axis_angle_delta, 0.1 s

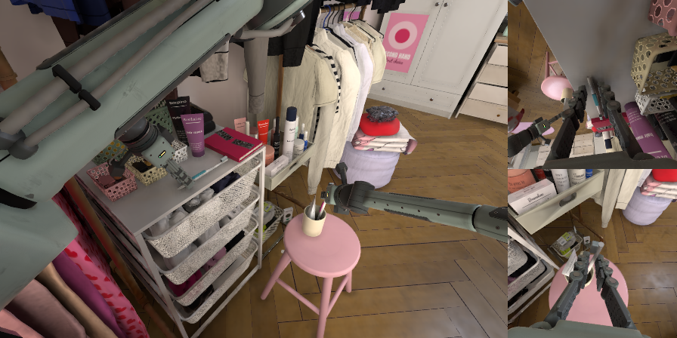R 774 72 585, 65 32 -69, 34 -93 -12, 12. L 492 406 751, 39 -10 -91, 25 97 0, 24. Head 26 38. Camera 146 38 1152, 71 35 -62, 44 -90 0

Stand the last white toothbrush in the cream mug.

right position: 0.0 0.1 -2.4; rotation: -0.29 -0.90 0.32 0.1; gripper: 0.7
left position: 0.3 -0.1 -0.6; gripper: 0.7
head: 0.0 -0.1
